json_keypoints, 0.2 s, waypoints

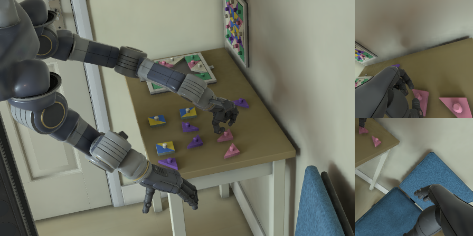R 342 -320 92, 0 0 -100, 100 0 0, 96, tips 15 -12 123, 21 106 124, 4 106 125, -13 107 122, -28 104 102. L 595 39 32, 4 2 -100, -82 -58 -4, 12, tips 18 -28 107, 18 -65 108, 6 -44 74, -10 -40 66, -22 -39 60. Base. Camera 227 -1346 1001, 13 83 -54, 97 -21 -9
{"right": {"points": [342.7, -319.5, 211.6, 284.4, -319.6, 91.8, 400.4, -319.5, 91.5], "thumb": [14.9, -12.0, 123.1], "index": [21.1, 105.6, 124.2], "middle": [4.0, 106.3, 125.3], "ring": [-12.5, 106.7, 121.6], "little": [-28.1, 104.4, 102.2]}, "left": {"points": [590.3, 36.2, 151.8, 581.6, 29.7, 31.3, 607.6, 48.1, 32.6], "thumb": [17.7, -27.7, 106.7], "index": [17.9, -65.4, 108.2], "middle": [6.2, -43.7, 73.8], "ring": [-9.8, -40.5, 65.7], "little": [-21.7, -39.2, 59.5]}, "base": [0.0, 0.0, 0.000]}

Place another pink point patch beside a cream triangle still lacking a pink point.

{"left": {"points": [590.0, 37.8, 151.1, 581.3, 31.3, 30.5, 607.3, 49.6, 31.9], "thumb": [17.6, -27.5, 106.9], "index": [17.9, -65.5, 108.1], "middle": [6.1, -43.7, 73.9], "ring": [-9.8, -40.4, 65.8], "little": [-21.6, -39.2, 59.6]}}
